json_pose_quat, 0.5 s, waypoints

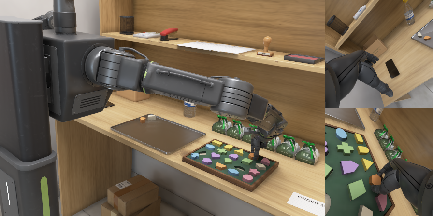R 549 -431 30, -1 1 -100, 80 60 0, 17, tips 13 19 105, 13 59 105, 5 37 55, -8 36 49, -18 34 44. L 361 413 282, 0 0 -100, -100 0 0, 81, tips 13 10 103, 18 -89 104, 3 -90 105, -11 -90 102, -24 -88 86. Base. Camera -454 -818 552, 72 61 -33, 66 -75 5
{"right": {"position": [0.549, -0.431, 0.030], "rotation": [0.005, -0.448, -0.894, -0.003], "gripper": 0.017, "thumb": [0.013, 0.019, 0.105], "index": [0.013, 0.059, 0.105], "middle": [0.005, 0.037, 0.055], "ring": [-0.008, 0.036, 0.049], "little": [-0.018, 0.034, 0.044]}, "left": {"position": [0.361, 0.413, 0.282], "rotation": [0.001, 0.707, -0.707, -0.001], "gripper": 0.081, "thumb": [0.013, 0.010, 0.103], "index": [0.018, -0.089, 0.104], "middle": [0.003, -0.090, 0.105], "ring": [-0.011, -0.090, 0.102], "little": [-0.024, -0.088, 0.086]}, "base": [0.000, 0.000, 0.000]}

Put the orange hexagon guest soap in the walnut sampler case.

{"right": {"position": [0.550, -0.430, 0.036], "rotation": [0.003, -0.448, -0.894, 0.000], "gripper": 0.027, "thumb": [0.013, 0.011, 0.105], "index": [0.012, 0.067, 0.105], "middle": [0.005, 0.037, 0.058], "ring": [-0.008, 0.035, 0.051], "little": [-0.018, 0.034, 0.045]}, "left": {"rotation": [0.002, 0.707, -0.707, 0.000]}}
